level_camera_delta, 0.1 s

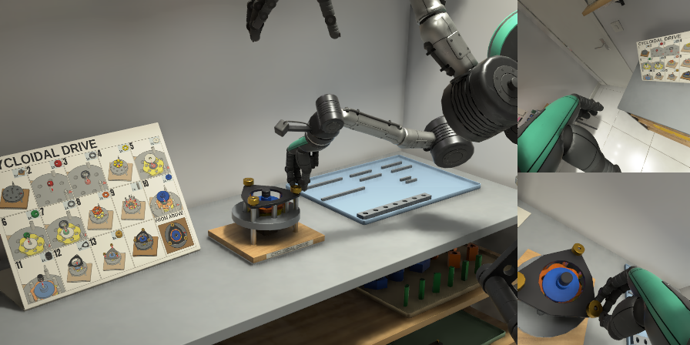R 91 643 1713, -1 100 1, -39 -1 92, 2, tips 7 39 122, 24 59 125, 6 53 122, -11 43 56, -22 42 51. L 54 206 1200, 0 100 -1, 100 0 3, 96, tips 15 12 123, 21 -106 124, 4 -106 125, -13 -107 122, -28 -104 102. Base. Camera 1572, 0 34 94, 100 0 0

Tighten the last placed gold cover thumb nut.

R497499498500500500513t507489502i500507500m501514502r501498509l501497505 L498501499500500500500 B500500500
